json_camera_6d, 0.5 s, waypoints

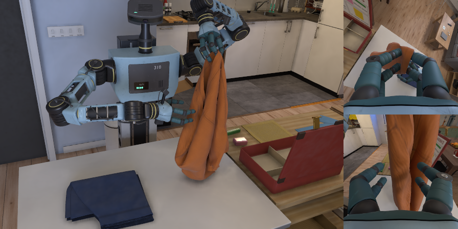R 52 -13 1195, 84 -1 54, 49 43 -76, 67, tips 19 -42 131, 19 41 131, -19 41 131, -19 -41 131. L 159 -209 1128, 20 97 -16, -59 -1 -81, 0, tips 18 9 129, 19 -4 127, -19 -6 128, -19 6 128. Base. Camera 1677, 4 -88 -47
{"right": {"position": [0.052, -0.013, 1.195], "rotation": [0.228, -0.901, -0.370, 0.487, 0.434, -0.758], "gripper": 0.067, "thumb": [0.019, -0.042, 0.131], "index": [0.019, 0.041, 0.131], "middle": [-0.019, 0.041, 0.131], "ring": [-0.019, -0.041, 0.131]}, "left": {"position": [0.159, -0.209, 1.128], "rotation": [0.780, -0.259, -0.569, -0.592, -0.011, -0.806], "gripper": 0.000, "thumb": [0.018, 0.009, 0.129], "index": [0.019, -0.004, 0.127], "middle": [-0.019, -0.006, 0.128], "ring": [-0.019, 0.006, 0.128]}, "base": [0.000, 0.000, 0.000]}

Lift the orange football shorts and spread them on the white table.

{"right": {"position": [0.094, -0.017, 1.219], "rotation": [0.228, -0.901, -0.369, 0.485, 0.434, -0.759], "gripper": 0.067, "thumb": [0.019, -0.042, 0.131], "index": [0.019, 0.042, 0.131], "middle": [-0.019, 0.042, 0.131], "ring": [-0.019, -0.041, 0.131]}, "left": {"position": [0.159, -0.209, 1.128], "rotation": [0.780, -0.260, -0.569, -0.592, -0.013, -0.806], "gripper": 0.000, "thumb": [0.018, -0.014, 0.115], "index": [0.019, 0.027, 0.103], "middle": [-0.019, 0.027, 0.103], "ring": [-0.019, -0.026, 0.104]}, "base": [0.000, 0.000, 0.000]}
